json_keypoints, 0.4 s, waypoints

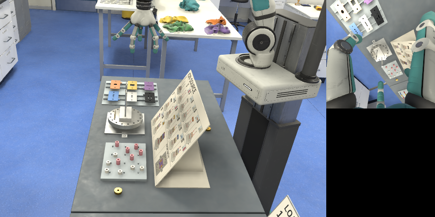R 480 -205 341, -1 0 -100, 20 98 -1, 139, tips 0 -77 147, 111 -36 130, 45 63 147, -45 63 147, -111 -36 130. Base. Camera 911 1027 793, -35 -79 -50, -93 37 8
{"arm": {"points": [481.1, -204.8, 461.2, 464.4, -283.1, 341.7, 495.9, -127.5, 340.7], "thumb": [0.0, -77.4, 146.9], "index": [111.5, -36.3, 130.5], "middle": [45.3, 62.7, 147.0], "ring": [-45.3, 62.7, 147.0], "little": [-111.5, -36.3, 130.5]}, "base": [0.0, 0.0, 0.000]}

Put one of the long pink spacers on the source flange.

{"arm": {"points": [525.9, -133.6, 433.2, 493.4, -191.6, 313.4, 557.7, -76.4, 312.9], "thumb": [0.0, -67.6, 147.0], "index": [113.2, -36.9, 129.4], "middle": [35.8, 48.4, 147.0], "ring": [-35.8, 48.4, 147.0], "little": [-113.2, -36.9, 129.4]}}
